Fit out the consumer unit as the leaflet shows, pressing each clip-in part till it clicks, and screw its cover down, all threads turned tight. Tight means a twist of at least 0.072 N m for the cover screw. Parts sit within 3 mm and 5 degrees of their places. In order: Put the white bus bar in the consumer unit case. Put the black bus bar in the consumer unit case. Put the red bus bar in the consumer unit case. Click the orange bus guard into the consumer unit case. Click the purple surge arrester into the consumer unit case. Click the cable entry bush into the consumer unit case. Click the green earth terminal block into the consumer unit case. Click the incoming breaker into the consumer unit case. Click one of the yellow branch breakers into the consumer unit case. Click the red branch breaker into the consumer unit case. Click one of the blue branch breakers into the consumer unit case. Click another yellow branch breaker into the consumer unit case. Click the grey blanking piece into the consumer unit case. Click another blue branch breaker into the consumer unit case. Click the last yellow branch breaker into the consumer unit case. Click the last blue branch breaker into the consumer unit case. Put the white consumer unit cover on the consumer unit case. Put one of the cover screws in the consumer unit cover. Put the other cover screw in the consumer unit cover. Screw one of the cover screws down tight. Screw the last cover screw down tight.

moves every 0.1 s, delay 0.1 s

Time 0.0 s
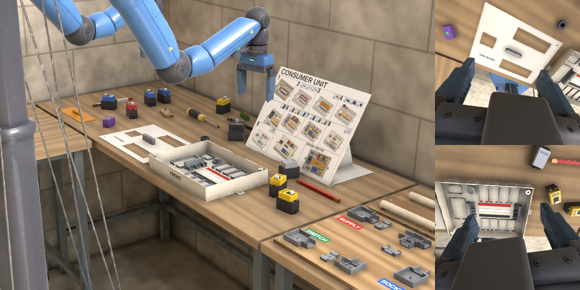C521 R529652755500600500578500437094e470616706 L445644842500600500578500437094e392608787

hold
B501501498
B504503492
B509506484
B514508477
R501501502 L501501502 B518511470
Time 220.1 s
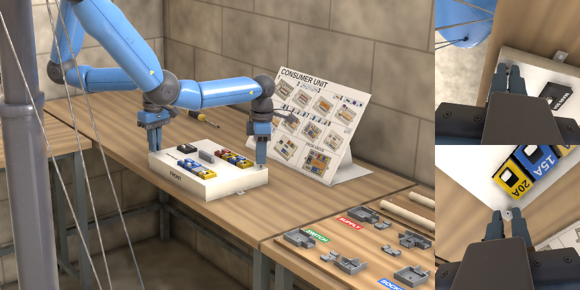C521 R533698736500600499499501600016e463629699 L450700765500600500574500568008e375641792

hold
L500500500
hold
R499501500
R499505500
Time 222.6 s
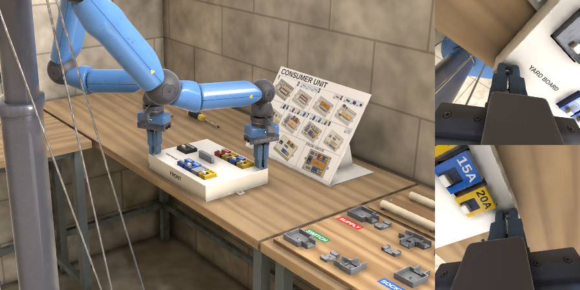C521 R533701736500600500598500521008e463629699 L451702765500600500581500441008e375641792

R499500500500558500500 L499500500500557500500
R499500500500558500500 L499500500500557501500
R499500499500558500500 L499500500500558501500
R499500499500558500500 L499500500500558500500
R499500500500557500500 L499500500500558500500
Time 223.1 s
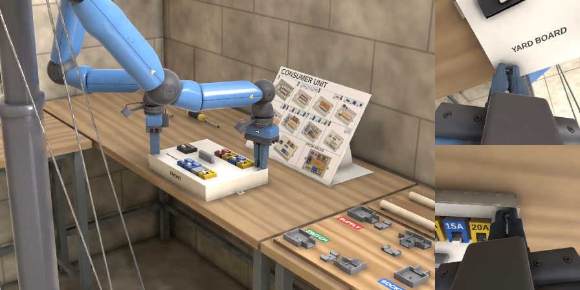C521 R533701736500600500562500422008e464629699 L451702764500600500484500401008e375641792

R499500500500558500500 L499500500500558500500
R499500500500558500500 L499500500500557500500
R499500500500558500500 L499500500501558500500
R499500500500558500500 L499500501501558500500
R499500500500558500500 L499500501500558500500
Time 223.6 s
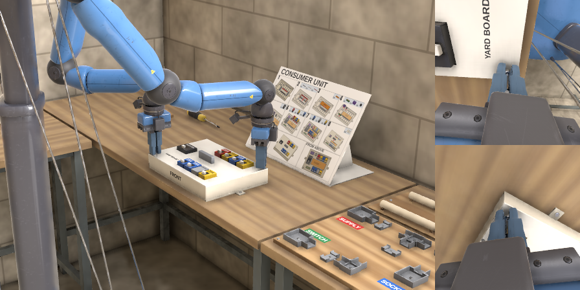C521 R533701736500600500457500410008e464629699 L451702764500600500404500471008e375641792

R499500500500557500500 L499500501500557500500
R499500500500557500500 L499500501500558500500
R499500500500558500500 L499500501500558500500
R499500500500558500500 L499500501501557500500
R499500500500558500500 L500500501501558500500
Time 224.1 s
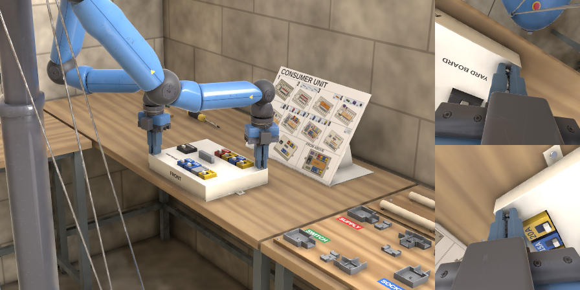C521 R533702736500600500400500498008e463629699 L450702764500600500431500573008e375641792

R499500500500558500500 L500500501500558500500
R499500500500545500500 L500500500500545500500
R499500500500520500500 L500500500500521500500
R499500500500505500500
hold
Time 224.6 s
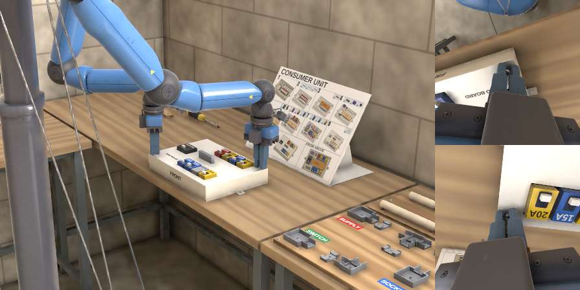C521 R533702736500600500418500558008e463629699 L450702764500600500488500599008e375641792

hold
R499500500500499500510 L500500500500499500510
R499500500500499500508 L500500500500500500508
hold
R500499501
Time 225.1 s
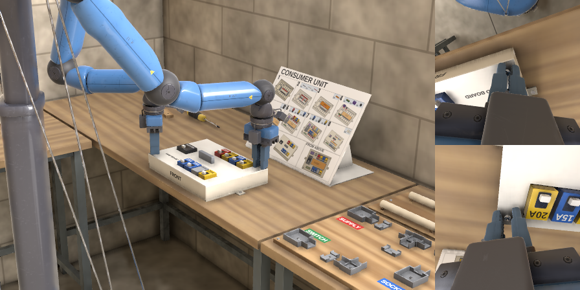C521 R533702736500600500418500558018e463629699 L450702764500600500488500599008e375641792

hold
hold
R501500500500487500500 L500500500500486500500
R500500500500463500500 L500500500500463500500
R500499500500447500500 L499500500500448500500
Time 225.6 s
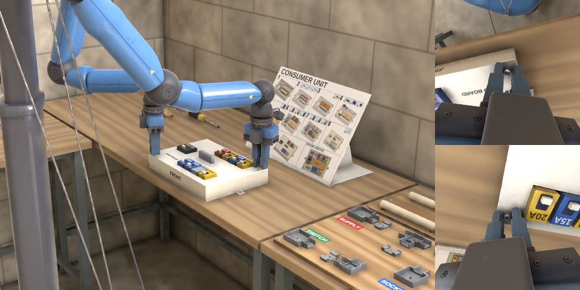C521 R533702736500600500406500534016e463629699 L450702764500600500462500592016e375641791

R500499500500443500500 L499500500500443500500
R500500500500443500500 L500499500500442500500
R500500500500442500500 L500499500500442500500
R500500500500442500500 L500500500500442500500
R500500500500443500500 L500500500500443500500
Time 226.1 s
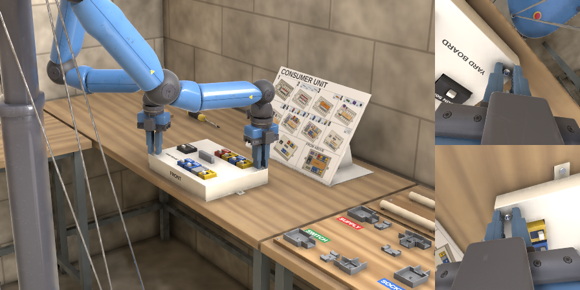C521 R533702736500600500428500431016e463629699 L450702764500600499400500507016e375641792

R500500499500443500500 L500500500500443500500
R500499500500442500500 L500500500500442500500
R499499500500442500500 L500500500500442500500
R500500500500442500500 L500500500500442500500
R500500500500442500500 L500499500500443500500
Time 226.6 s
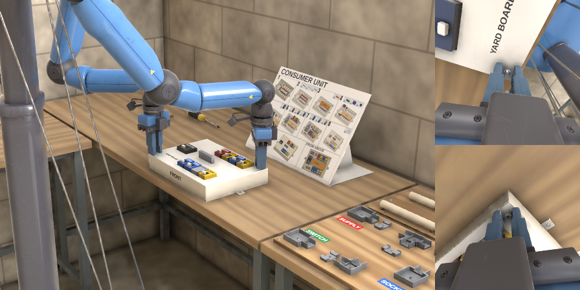C521 R533702736500600500530500405016e463629699 L450702764501600500449500414016e375641792

R500499500500442500500 L500499500500443500500
R500500500500442500500 L500500500500442500500
R500500500500442500500 L500500500500442500500
R500500500500443500500 L500500500499442500500
R500500500500443499500 L499500500499442500500
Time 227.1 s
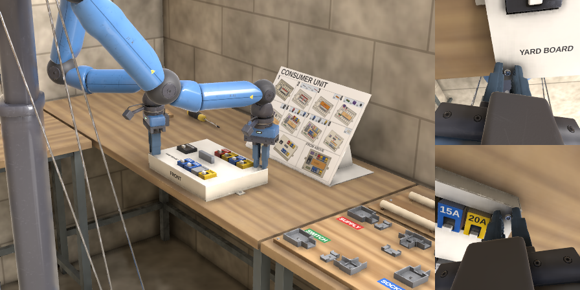C521 R533702736499600500599501484016e464628699 L451702764500600500555500416016e375641792

R500499500500442499500 L499500500500442500500
R499499500500442500500 L500499500500443500500
R499500500500442500500 L500499500500442500500
R500500500500442500500 L500500499500442500500
R500500500500442500500 L500500499500443500500
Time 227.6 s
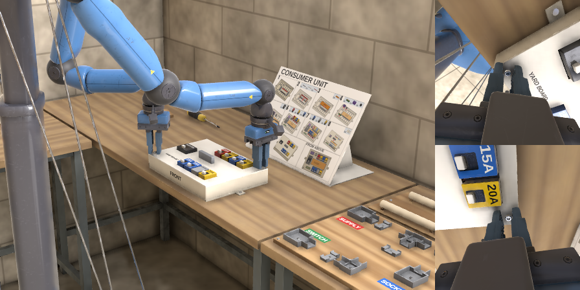C521 R533702736500600500557500582016e463629699 L450702764500600500599500512016e375641792

R500500500500443500500 L500500500500442500500
R500500500500456500500 L500500500500455500500
R500499500500479500500 L500500500500479500500
hold
hold
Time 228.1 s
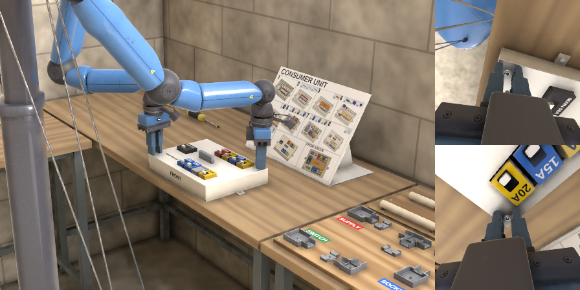C521 R533701736500600500498500600016e464629699 L450702764500600500573500568016e375641792

hold
R500500500500500499484 L500500500500500500484
hold
R500500500500500500500
hold
hold
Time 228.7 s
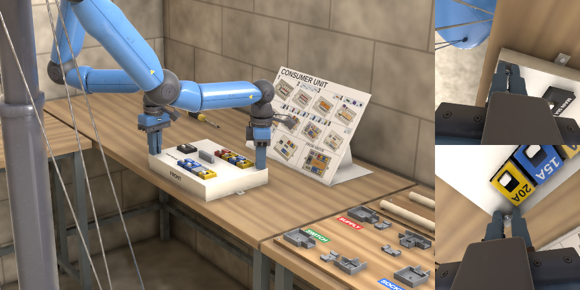C521 R533702736500600500498500600009e463629699 L450702764500600500573500568008e376641792

hold
hold
L499499500
R500500500500513500500 L499499500500513500500
R500500500500537500500 L499499500500537500500
R500500500500552500500 L499499500500553500500
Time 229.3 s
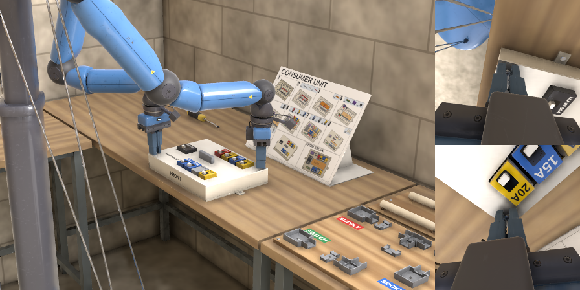C521 R533702736500600500515500599008e463629699 L451702764500600500583500556008e375641792

R500500500500557500500 L499499500500557500500
R500500500500558500500 L499499500500558500500
R500500500500558500500 L499499500500558500500
R499500499500558500500 L499499500500558500500
R499500499500558500500 L499499500500558500500
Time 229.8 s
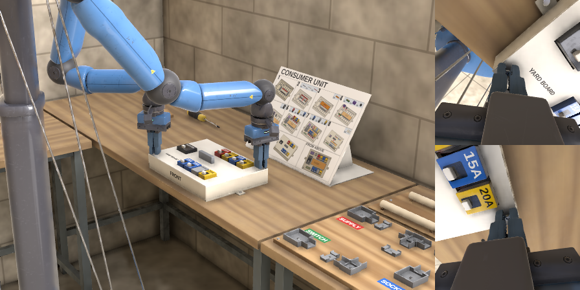C521 R533702736500600500595500532008e464629699 L451702764500600500587500451008e375641792

R499500499500558500500 L499499500500558500500
R499500499500557500500 L499499500500558500500
R499500500500557500500 L499499500500558500500
R499500500500558500500 L499499500500558500500
R499500500500558500500 L499499500501557500500
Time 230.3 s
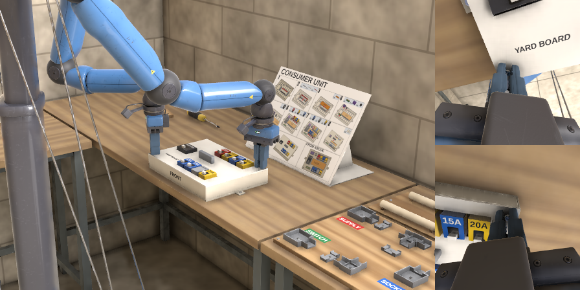C521 R533702736500600500571500429008e463629699 L451702764500600500495500400008e375641792

R499500500500558500500 L499499500501558500500
R499500500500558500500 L499499500500558500500
R499500500500558500500 L499499500500558500500
R499500500500558500500 L499499500500558500500
R499500500500558500500 L499499500500558500500
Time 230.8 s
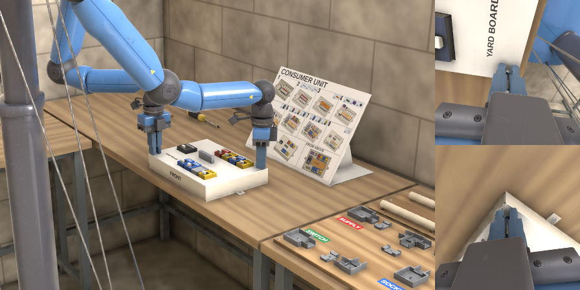C521 R533702736500600500467500405008e463629699 L451702764500600500408500461008e375641792

R499500500500557500500 L499499500501557500500
R499500500500557500500 L499499500501557500500
R499500500501558500500 L499499500500558500500
R499500500501558500500 L499499500500558500500
R499500501500558500500 L499499500500558500500
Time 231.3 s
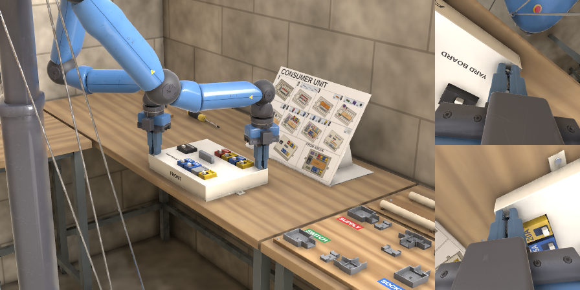C521 R533702736500600500401500487008e463629699 L451702764500600500424500565008e375641792

R499500501500558500500 L499499500500558500500
R499500501500544500500 L499499500500544500500
R499500500500520500500 L499499500500521500500
R499500500500505500500
hold
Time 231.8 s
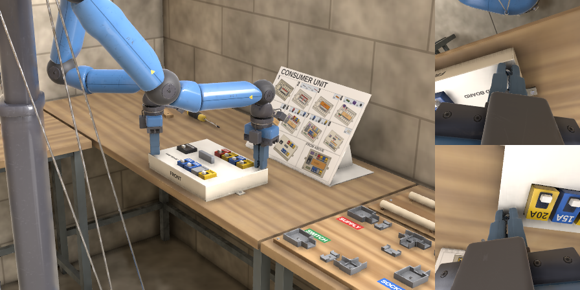C521 R533702736500600500418500557008e463629699 L450702764500600500488500599008e375641792

hold
R499500500500500500510 L499499500500499501510
R499500500500500500508 L499499500500499501508
L499499500500500500500
hold
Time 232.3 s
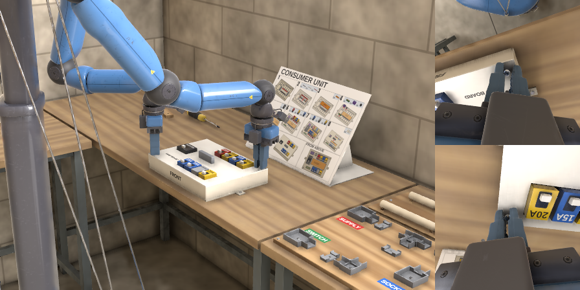C521 R533702736500600500418500558018e463629699 L450702764500600500488500599018e375641792

R501499501 L500500500
hold
R501499500500486500500 L501500500500487500500
R500499500500463500500 L500500500500463500500
R500499500500448500500 L500500500500447500500
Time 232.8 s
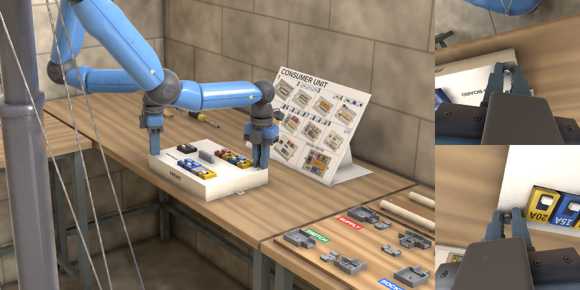C521 R533702736500600500406500534016e463629699 L450702764500600500462500593016e375641792

R499500500500443500500 L500500500500443500500
R499500500500442500500 L500499500500443500500
R500500500500442500500 L500499500500442500500
R500500500500442500500 L500500499500442500500
R500500500500442500500 L500500499500442500500
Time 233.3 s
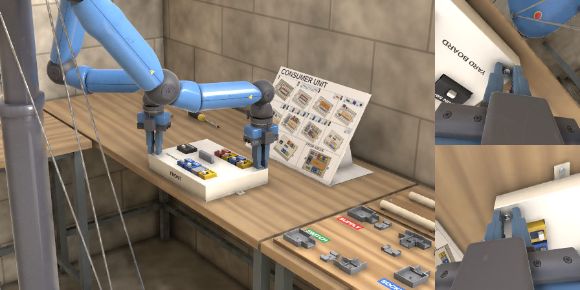C521 R533702736500600500428500431016e463629699 L450702764500600500400500508016e375641792

R500499500500442501500 L500500500500442501500
R500499499500442501500 L499500500500442500500
R500500499500443500500 L499500500500442500500
R500500500500443500500 L500499500500443500500
R500499501500442500500 L500499500500442500500
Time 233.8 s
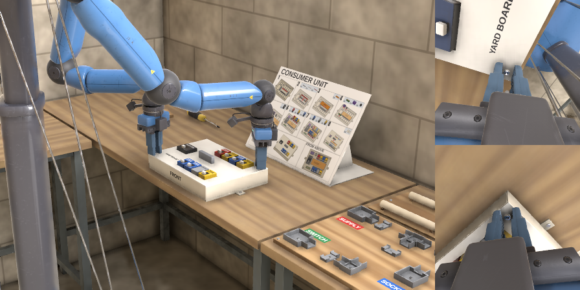C521 R533702736500600500530500405016e464629699 L450702764500600500449500414016e375641792

R500499500500442500500 L500500500500442500500
R500500500500442500500 L500500500500443500500
R500500500500443500500 L500500500500443500500
R500500500500442500500 L500500500500442500500
R499500500500442500500 L500500500500442500500
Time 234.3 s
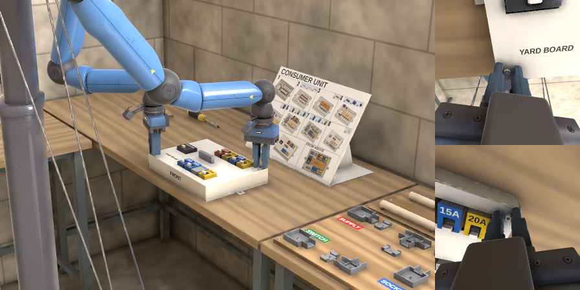C521 R533702736500600500599500485016e464628699 L450702764500600500555500416016e375641792

R500500500500443500500 L500500500500442500500
R500500500500443500500 L500500500500443499500
R500499500500442500500 L500499500500443499500
R500499500500442500500 L499499500500442500500
R500500500500442500500 L499500500500442500500
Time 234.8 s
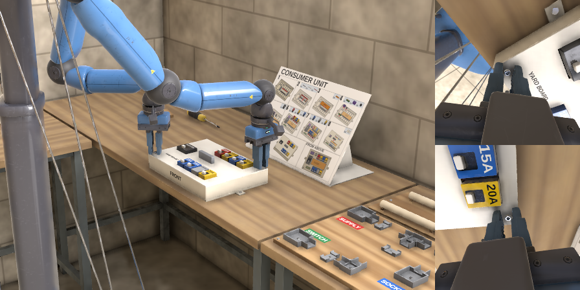C521 R533702736500600500557500582016e464629699 L450702764500600500599500512016e375641792

R500500500500443500500 L500500500500443500500
R500500500501456500500 L500500500500456500500
R500500500501479500500 L500500500500479500500
hold
hold
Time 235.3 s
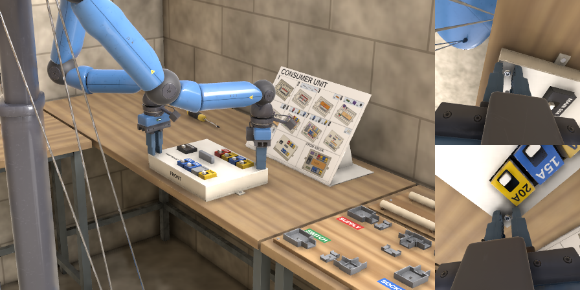C521 R533702736500600500498500600016e464629699 L450702764500600500573500568016e375641792

R499499500500500500484 L500499500500500500484
hold
hold
hold
R500500500
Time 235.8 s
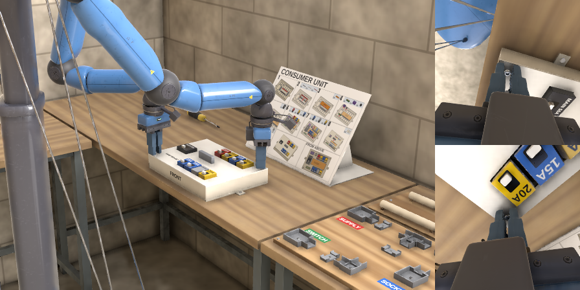C521 R533702736500600500498500600008e463629699 L450702764500600500573500568008e376641792

hold
R500500500500505500500 L500500499500504500500
R500500500500525500500 L500500499500525500500
R500500500500546500500 L500500499499547500500
R500500500500556500500 L499500499499556500500
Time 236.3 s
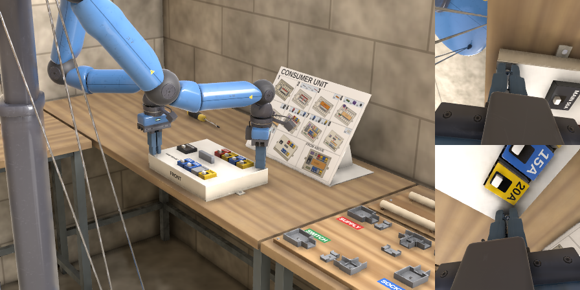C521 R533702736500600500535500594008e463629699 L450702764500600500593500537008e376641792

R500500500500558500500 L499500499500558500500
R500500499500557500500 L499500499500558500500
R500500499500558500500 L499500499500558500500
R500500499500558500500 L499500499500558500500
R499500499500558500500 L499500499500558501500
